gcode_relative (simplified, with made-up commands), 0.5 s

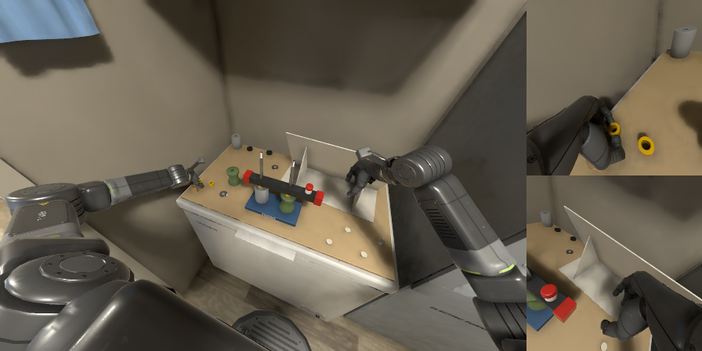R 532 -69 1062, -5 26 -97, 99 17 0, 31, tips 16 15 124, 15 79 125, 6 43 74, -10 40 66, -22 39 59. L 484 546 863, 32 -19 -93, -51 -86 0, 10, tips 17 -28 106, 18 -63 108, 7 -43 74, -10 -40 66, -21 -40 59. Base. Head 23 44. Camera 67 35 1482, 66 28 -70, 40 -92 0

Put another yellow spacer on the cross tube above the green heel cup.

T1 G91 G1 X0.0 Y0.0 Z0.0 A0.0 B0.0 C0.0 S31.7
T2 G91 G1 X0.0 Y0.0 Z0.0 A0.0 B0.0 C0.0 S0.0
T2 M100 (thumb) 1.0 -8.9 -3.1
T2 M100 (index) 2.1 8.5 -4.0
T2 M100 (middle) 0.0 -0.1 -5.3
T2 M100 (ring) 0.1 -0.2 -4.4
T2 M100 (little) 0.3 0.0 -2.2
